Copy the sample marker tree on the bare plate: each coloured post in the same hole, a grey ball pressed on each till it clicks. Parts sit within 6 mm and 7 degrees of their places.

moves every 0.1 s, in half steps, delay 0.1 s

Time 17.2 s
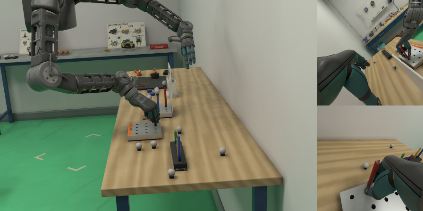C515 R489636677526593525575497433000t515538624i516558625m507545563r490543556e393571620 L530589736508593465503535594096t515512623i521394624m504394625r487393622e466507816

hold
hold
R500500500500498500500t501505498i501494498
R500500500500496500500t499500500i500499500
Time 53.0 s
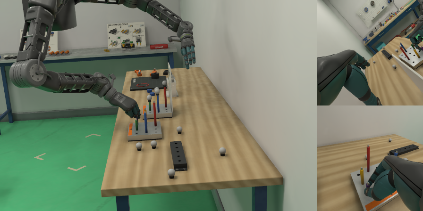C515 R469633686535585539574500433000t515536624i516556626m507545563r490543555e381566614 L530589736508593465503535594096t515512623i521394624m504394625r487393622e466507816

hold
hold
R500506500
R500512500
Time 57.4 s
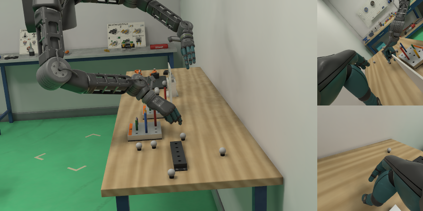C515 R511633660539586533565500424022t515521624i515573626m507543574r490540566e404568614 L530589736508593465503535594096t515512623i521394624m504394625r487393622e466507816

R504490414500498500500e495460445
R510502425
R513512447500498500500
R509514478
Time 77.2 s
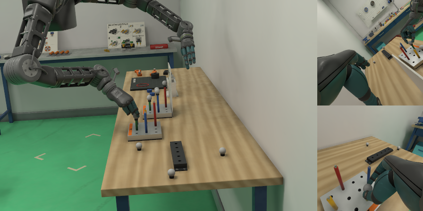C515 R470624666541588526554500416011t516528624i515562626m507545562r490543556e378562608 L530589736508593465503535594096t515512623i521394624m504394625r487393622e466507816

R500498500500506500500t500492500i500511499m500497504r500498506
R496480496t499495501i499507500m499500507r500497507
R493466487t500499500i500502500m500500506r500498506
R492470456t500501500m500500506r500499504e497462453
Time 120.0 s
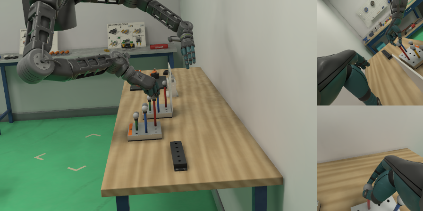C515 R490608676528584546585500448008t517530624i516561625m507545563r490543555e392559601 L530589736508593465503535594096t515512623i521394624m504394625r487393622e466507816

R500510500e503500500
hold
Rt505535484
hold
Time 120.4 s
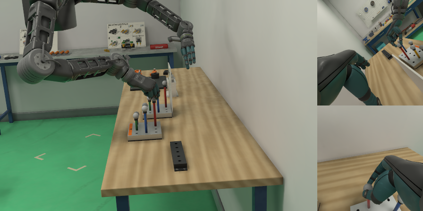C515 R490610676528584546585500448008t517530624i516561625m507545563r490543555e392559601 L530589736508593465503535594096t515512623i521394624m504394625r487393622e466507816

hold
R500500500500504500500t503528489i505473488
R500500500500506500500t501511497i502489497
R499500501500506500500t500499500i500501500
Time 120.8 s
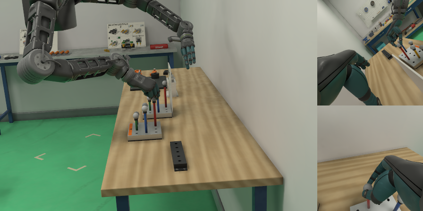C515 R490610676529584546584500446008t518530624i516561625m507545563r490543555e392559601 L530589736508593465503535594096t515512623i521394624m504394625r487393622e466507816

R500500500500506500500t500497500i500503500
R500500500500506500500t500496500i499504500
R499498499500506500500t499487500i500515500m500499505r500498504
R497482494t498488500i499514500m500500506r500499505
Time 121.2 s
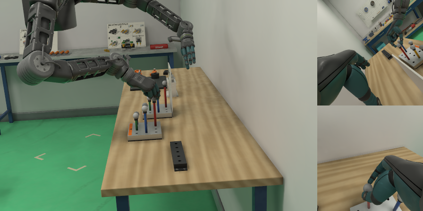C515 R490610676531584544582500443014t518526624i515565625m507545563r490543555e391560603 L530589736508593465503535594096t515512623i521394624m504394625r487393622e466507816

R498464483500504500500t498492500i500510500m500500506r500499505
R514462454499510501500t499498500m499500506r500499506
R530472423497518503500m499499505r500499505e511472468
R546488403497524503500t499501500r500499504e514474471
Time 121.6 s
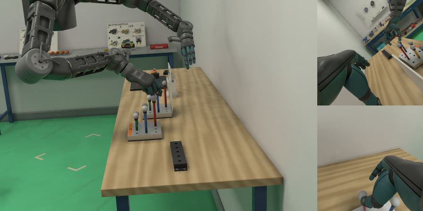C515 R491604670533584542579500439030t516515624i515577625m506544571r490541563e391558601 L530589736508593465503535594096t515512623i521394624m504394625r487393622e466507816

R552500397497528503500m500500502e515482481
R551510403497528503500e513490491
R548510411497524503500r500500501
R539508425497518503500
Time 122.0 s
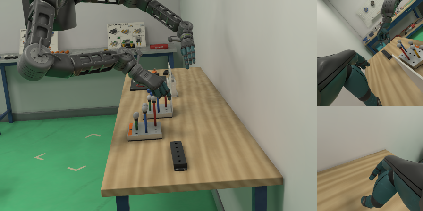C515 R501604651538586535567500425029t515516624i515577625m506544574r490540565e394554596 L530589736508593465503535594096t515512623i521394624m504394625r487393622e466507816

R529506443497512503500
R515502469
hold
R500500500499502499500
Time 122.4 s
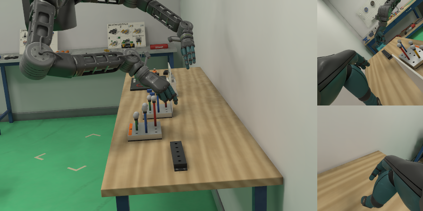C515 R506605641539587531561500421029t515516624i515577625m506544574r490540566e395553595 L530589736508593465503535594096t515512623i521394624m504394625r487393622e466507816

hold
hold
hold
hold
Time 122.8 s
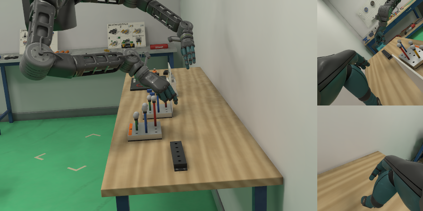C515 R506605641540587530561500420029t515516624i515577625m506544574r490540566e395554596 L530589736508593465503535594096t515512623i521394624m504394625r487393622e466507816

hold
hold
hold
hold
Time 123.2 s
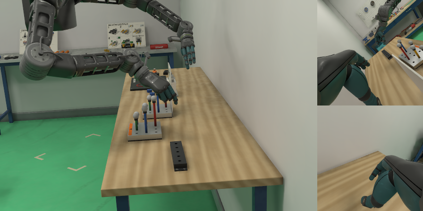C515 R506605641540587530561500420029t515516624i515577625m506544574r490540566e395554596 L530589736508593465503535594096t515512623i521394624m504394625r487393622e466507816

hold
hold
hold
hold
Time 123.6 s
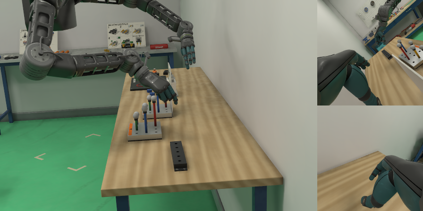C515 R506605641540587530561500420029t515516624i515577625m506544574r490540566e395554596 L530589736508593465503535594096t515512623i521394624m504394625r487393622e466507816

done
